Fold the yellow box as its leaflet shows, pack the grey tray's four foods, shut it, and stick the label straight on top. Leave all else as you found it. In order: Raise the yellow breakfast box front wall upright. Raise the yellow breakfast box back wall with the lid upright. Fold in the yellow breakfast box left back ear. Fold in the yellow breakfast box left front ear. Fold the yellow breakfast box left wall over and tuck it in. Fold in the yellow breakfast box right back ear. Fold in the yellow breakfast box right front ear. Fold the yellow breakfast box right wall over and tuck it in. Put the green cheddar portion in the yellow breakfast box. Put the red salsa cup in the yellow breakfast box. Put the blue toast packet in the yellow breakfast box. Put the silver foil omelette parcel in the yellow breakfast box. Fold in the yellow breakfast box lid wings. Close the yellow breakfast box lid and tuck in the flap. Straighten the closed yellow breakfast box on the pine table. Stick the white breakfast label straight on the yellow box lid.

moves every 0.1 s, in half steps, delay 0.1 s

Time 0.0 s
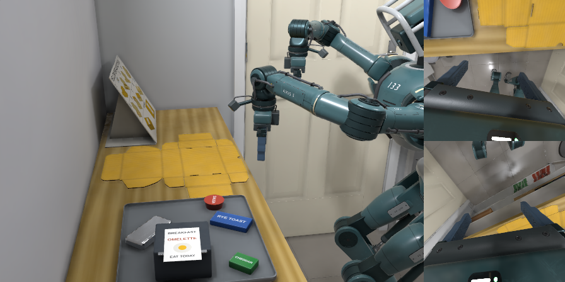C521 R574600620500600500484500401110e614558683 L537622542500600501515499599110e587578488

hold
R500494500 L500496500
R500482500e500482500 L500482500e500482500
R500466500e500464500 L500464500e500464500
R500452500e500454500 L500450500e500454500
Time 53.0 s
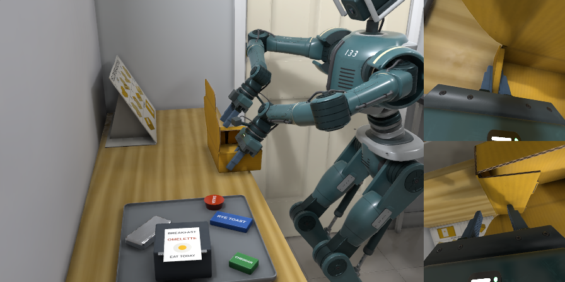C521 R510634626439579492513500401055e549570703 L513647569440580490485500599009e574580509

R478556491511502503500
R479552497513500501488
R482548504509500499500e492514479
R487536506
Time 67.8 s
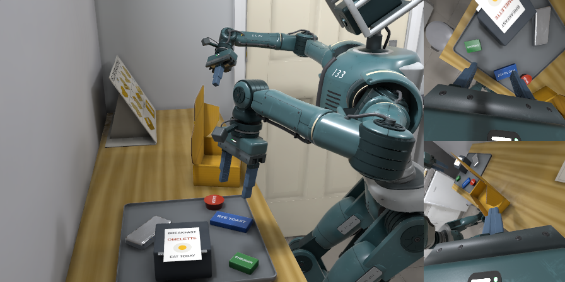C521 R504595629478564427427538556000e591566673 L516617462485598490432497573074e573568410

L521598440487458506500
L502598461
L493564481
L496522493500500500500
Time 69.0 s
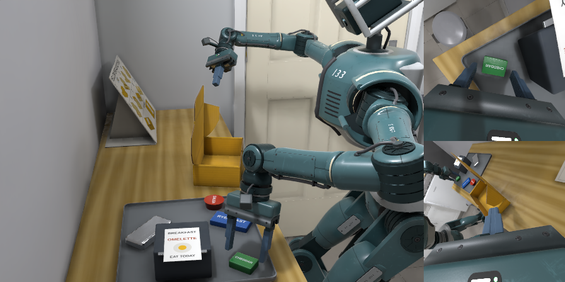C521 R504595629478564427427538556000e591566673 L518646449486597478415500553074e576573409

L497520495
hold
hold
L501500502500500500497
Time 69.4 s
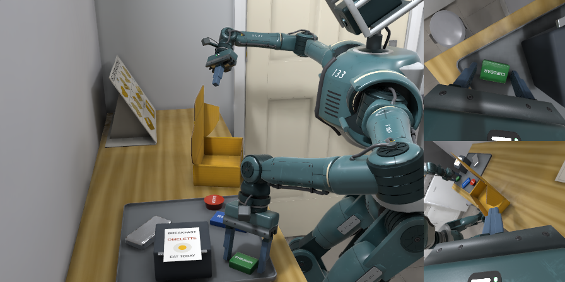C521 R504595629478564427427538556000e591566673 L518649448486597478415500553074e575574409

hold
L500500500500500500497
L500500500
L500500500500500500497
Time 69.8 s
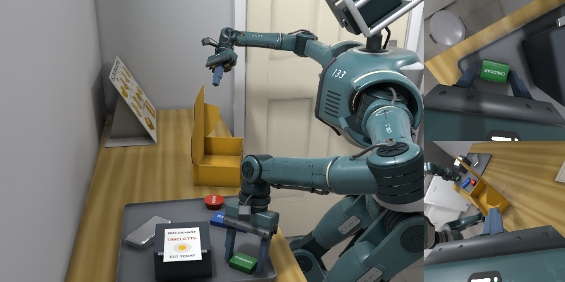C521 R504595629478564427427538556000e591566673 L518649448486597478415500553068e575574409

hold
L500500500500500500497
hold
L500500500500500500497
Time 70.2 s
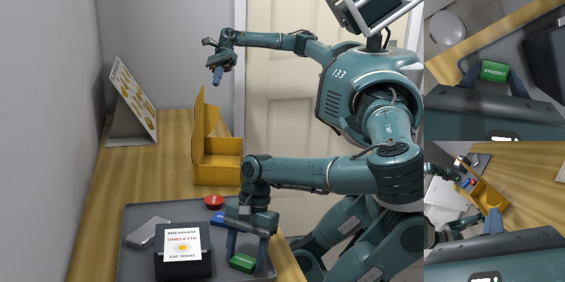C521 R504595629478564427427538556000e591566673 L518649448486597478415500553062e575574409

hold
L500500500500500500497
hold
L500500500500500500497
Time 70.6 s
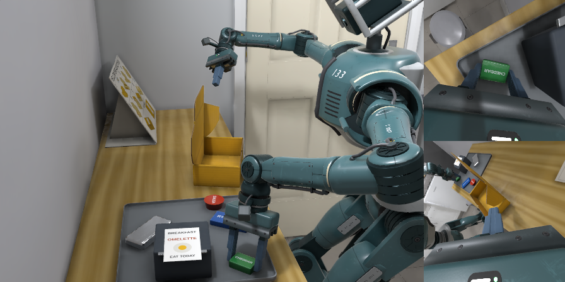C521 R504595629478564427427538556000e591566673 L518649448486597478415500553054e575574409

hold
hold
L500500500500500500497
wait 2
L503476505
L507448512
L511418517
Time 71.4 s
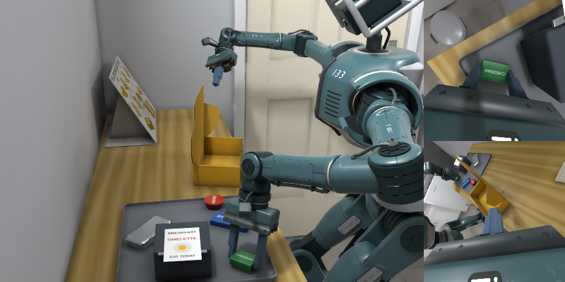C521 R504595629478564427427538556000e591566673 L518644449486597478415500553053e576573409

L513400525
L513400544500506500500
L509418567499514498500e455468514
L500450602499524498500e414452533
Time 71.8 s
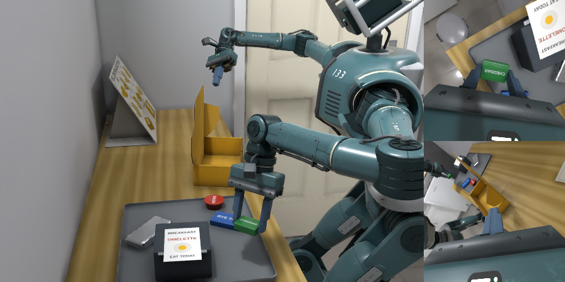C521 R504594629478564427427538556000e591566673 L521625458485597479418500557053e573570410

L493484627500534500500e390448550
L492502642500538500500e376450573
L493504644502540499500e378456591
L493504644502538499500e387462602
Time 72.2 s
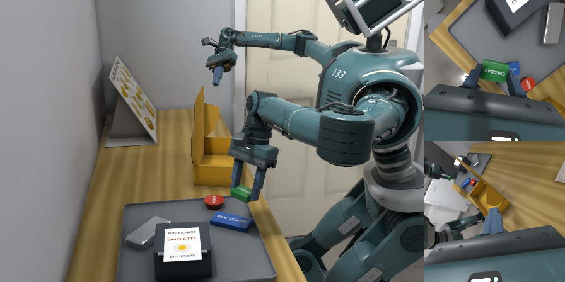C521 R504595629478564427427538556000e591566673 L519622486480596483435500576053e549559424

L492504645502538499500e398472612
L492506645502540499500e410482620
L492504645502540499500e424488623
L493504644503538501500e438494624
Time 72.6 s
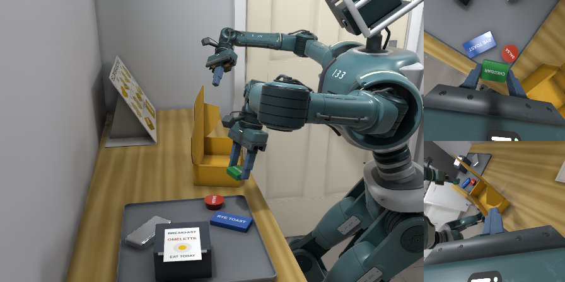C521 R504595629478564427427538556000e591566673 L517623515477597488459501591053e529554449

L492504645503538501500e451500625
L492504645503540501500e464504627
L492504645502540499500
L492504645503540501500
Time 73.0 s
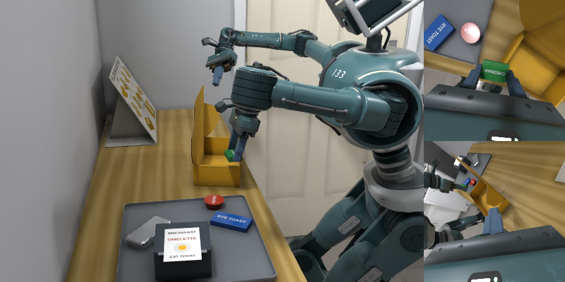C521 R504595629478564427427538556000e591566673 L515624545475597496485501599053e521554475

L491506640503538501500
L492522616501532502500
L495540586501524502500
L499560548503514501500
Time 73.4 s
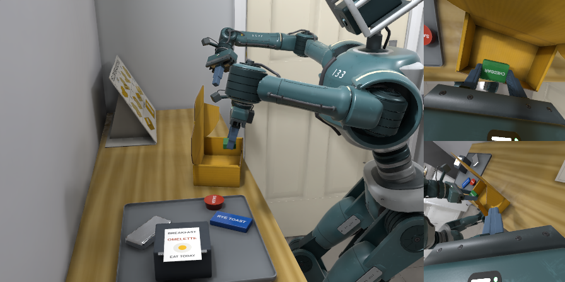C521 R504595629478564427427538556000e591566673 L514628569474597501508501600053e520559496

L503572517
L506576501
L506568499
L502558499
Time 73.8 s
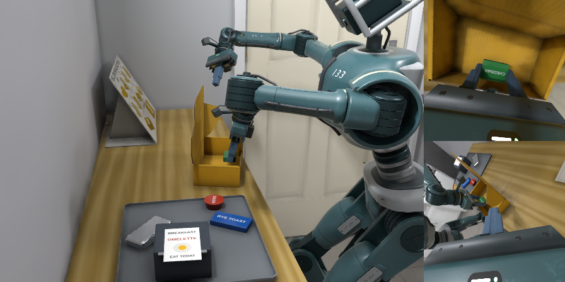C521 R504595629478564427427538556000e591566673 L515643571474597503511500599053e520567499

L500546500500500500509
L497526499
L498510501
L500502500
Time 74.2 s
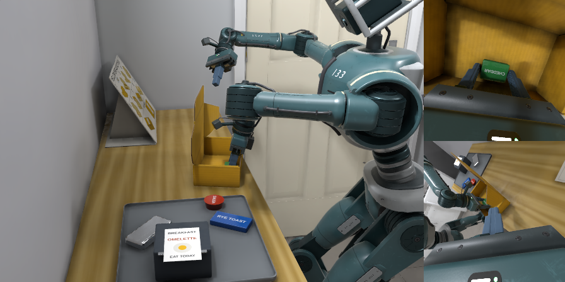C521 R504595629478564427427538556000e591566673 L515649571474597503511500599062e520571500

hold
hold
hold
L498466501
L497428499
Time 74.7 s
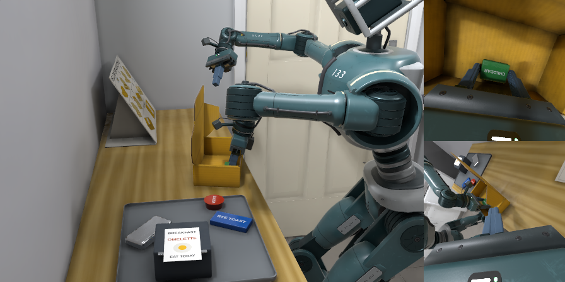C521 R504595629478564427427538556000e591566673 L515649571474597503511500599062e520570500

L494394494
L488384481500494500512
L485408453500466500500
L483452421501434497500
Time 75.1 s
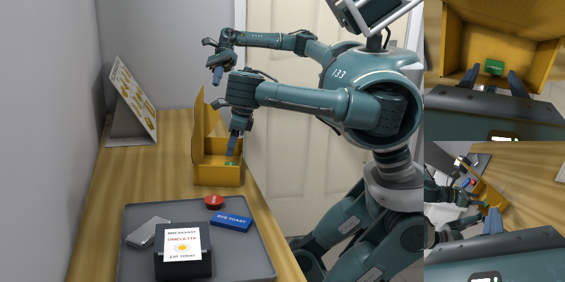C521 R504595629478564427427538556000e591566673 L513628569474596502507499600070e520558493

L481482398501416497500
L479492388499412498500e502482428
L483496386499414498500e505486426
L484496387502414499500e508492422
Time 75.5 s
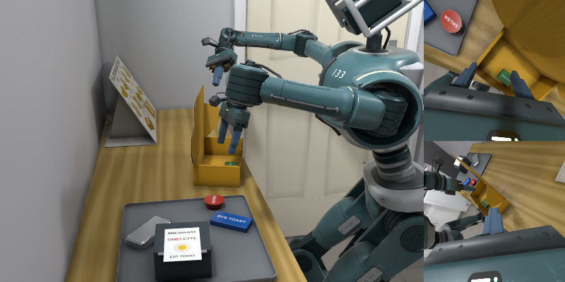C521 R504595629478564427427538556000e591567673 L510623547478597488450500586074e520555479

L481498387502412499500e511498420
L477502392500414500500e515500422
L475510400499414498500
L472524414501420497500
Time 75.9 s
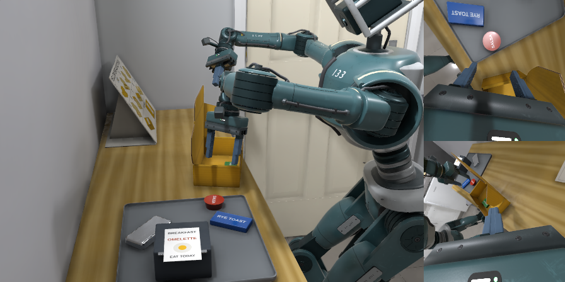C521 R504595629478564427427538556000e591567673 L506623524490597478408499540074e523555462

L479560440500448500500
L488586470500480500500
L497566492
L497526499
